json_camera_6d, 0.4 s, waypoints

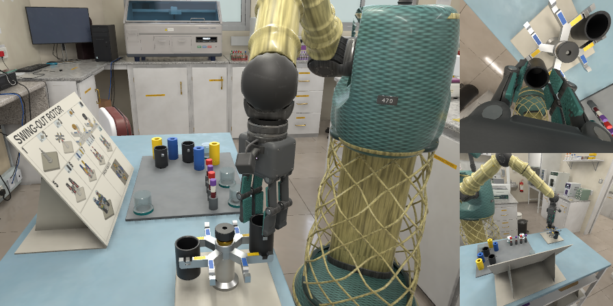R 58 109 600, -1 93 37, -67 -28 69, 42. Camera 475, 1 -93 -37
{"arm": {"position": [0.058, 0.109, 0.600], "rotation": [-0.741, 0.242, -0.627, -0.672, -0.279, 0.686], "gripper": 0.042}}

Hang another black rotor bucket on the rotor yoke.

{"arm": {"position": [0.058, 0.133, 0.610], "rotation": [-0.735, 0.244, -0.633, -0.678, -0.277, 0.681], "gripper": 0.032}}
